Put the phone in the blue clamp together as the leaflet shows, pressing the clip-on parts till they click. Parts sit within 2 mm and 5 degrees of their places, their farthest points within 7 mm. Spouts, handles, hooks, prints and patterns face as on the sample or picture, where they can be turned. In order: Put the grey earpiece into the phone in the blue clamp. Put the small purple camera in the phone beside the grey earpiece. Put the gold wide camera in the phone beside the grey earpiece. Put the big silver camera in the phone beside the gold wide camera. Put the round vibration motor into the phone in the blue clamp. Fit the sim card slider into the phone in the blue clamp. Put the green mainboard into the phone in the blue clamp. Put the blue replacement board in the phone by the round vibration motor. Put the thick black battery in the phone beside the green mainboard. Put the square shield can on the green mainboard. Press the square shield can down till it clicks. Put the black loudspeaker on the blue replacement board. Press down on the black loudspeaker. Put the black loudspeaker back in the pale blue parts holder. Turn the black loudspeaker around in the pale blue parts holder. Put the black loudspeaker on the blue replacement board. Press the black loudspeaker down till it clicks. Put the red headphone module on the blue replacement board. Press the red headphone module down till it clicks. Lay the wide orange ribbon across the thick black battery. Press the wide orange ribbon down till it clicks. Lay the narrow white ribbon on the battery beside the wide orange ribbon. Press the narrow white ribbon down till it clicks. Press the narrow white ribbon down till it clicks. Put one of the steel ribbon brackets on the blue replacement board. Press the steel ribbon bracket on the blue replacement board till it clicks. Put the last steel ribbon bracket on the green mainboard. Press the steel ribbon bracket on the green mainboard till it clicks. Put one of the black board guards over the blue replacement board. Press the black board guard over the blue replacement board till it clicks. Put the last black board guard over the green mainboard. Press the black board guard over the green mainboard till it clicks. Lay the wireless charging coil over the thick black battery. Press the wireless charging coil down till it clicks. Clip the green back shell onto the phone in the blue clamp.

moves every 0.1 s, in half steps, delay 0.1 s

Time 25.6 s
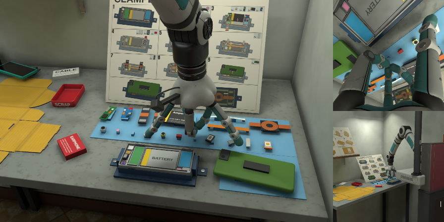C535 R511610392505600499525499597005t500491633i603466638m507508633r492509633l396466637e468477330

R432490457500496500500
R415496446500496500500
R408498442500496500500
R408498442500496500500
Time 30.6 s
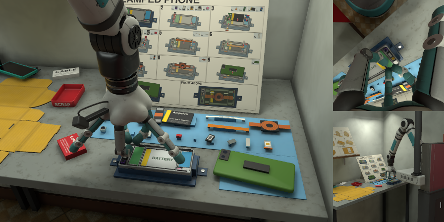C535 R476608375500600500519500598014t500485633i613463629m509512632r491512633l388463629e452463319

R549504553500494500500t500499500
R556504561500494500500
R555502563502494501500
R546502554
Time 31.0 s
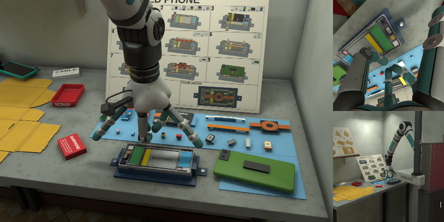C535 R487609387500600499515501599016t500484633i613463629m509513632r491513633l388463629e457468326

R537502540501496498500
R525508525
R511512513
R503508504
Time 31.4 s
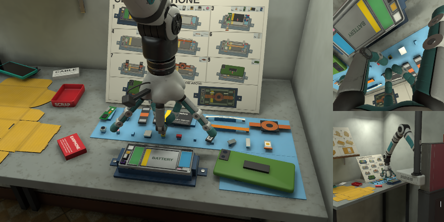C535 R494611396500600500512500599016t500484633i613463629m509513632r491513633l388463629e462475332

hold
R501498498
hold
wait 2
R495512497502504501500
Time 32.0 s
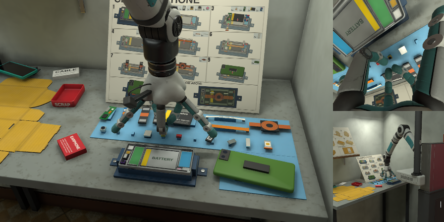C535 R494611396500600500512500599016t500484633i613463629m509513632r491513633l388463629e462476332

R492524498500510500500
R494528499500508500500
R496522498500504500500
R499512497
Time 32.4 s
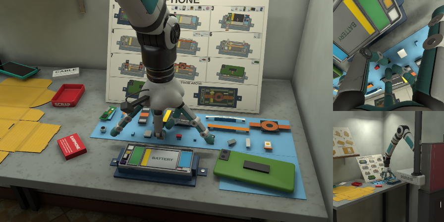C535 R492616396500600500517500599016t500484633i613463629m509513632r491513633l388463629e462478334

hold
hold
hold
Rt500504500m498497500r502497500
Rt500505500m497496500r503496500
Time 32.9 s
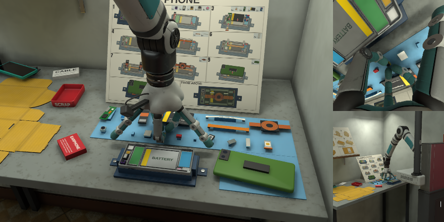C535 R492617396500600500518500598016t500484633i613463629m509513632r491513633l388463629e463479335

Rt500505500r503496500
Rt500505500m497496500r503496500
Rt500505500m497496500r503496500
Rt500502498m499499498r501499498
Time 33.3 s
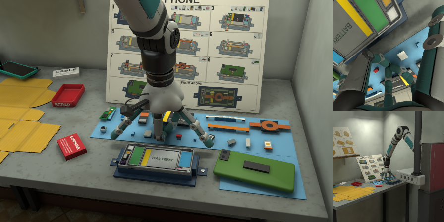C535 R492617396500600500518500598007t500489633i613463629m507510633r493509633l388463629e463479334

Ri497501503m499499497r502498497l503502503
Ri496501504l504502504
Rl505502504
Ri497501502r502499499l505502504
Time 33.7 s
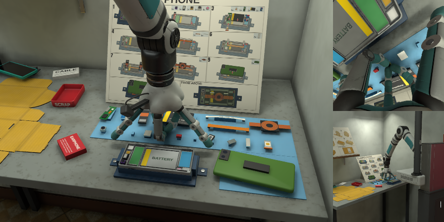C535 R492617396500600500518500598007t500489633i611464631m507510633r493509633l389464631e463479334

Rl505501504
Ri498501501
Ri496502503
hold
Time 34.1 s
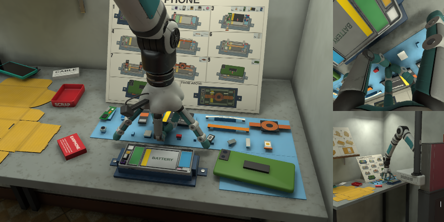C535 R492617396500600500518500598007t500489633i607465634m507510633r493509633l395466636e463479334

R501494498
R501482498
R499466497
R496460491
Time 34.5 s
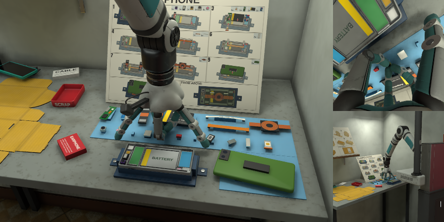C535 R492616396500600500518500598007t500489633i604467636m507510633r493510633l396466636e462478334

R486464484
R471476469
R455488453500502500500
R443496440
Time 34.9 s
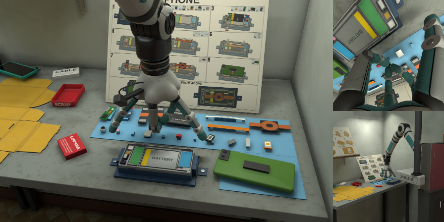C535 R489609393500600500518500598007t500489633i604467636m507510633r493510633l396466636e459472329

R441498437
R447498442500502500500
R458500455
R473504470
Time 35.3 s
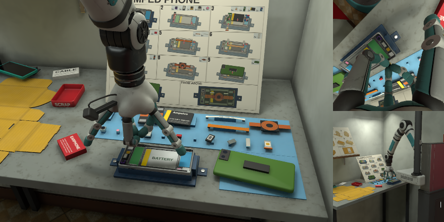C535 R477608381501600500519500598007t500489633i604467636m507510633r493510633l396466636e453465323

R488512484
R497516494
R499514497
R499508497
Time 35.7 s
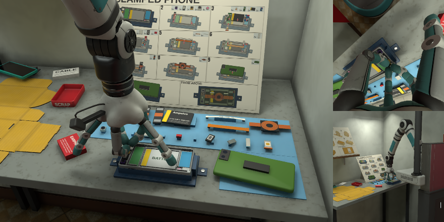C535 R473611377500600500519500598007t500489633i604467636m507510633r493510633l396466636e452465322

hold
hold
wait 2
Rm498499499r501498498
hold
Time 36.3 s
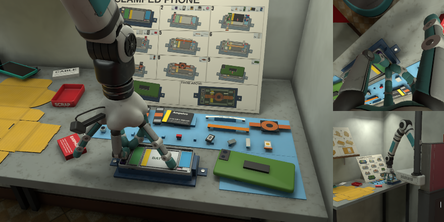C535 R473612377500600500519500598007t500489633i604467636m507510633r493510633l396466636e452465323

hold
Rt500501499m499500499r501499499
Rt500499500m501500500r501500500
Rr500501500
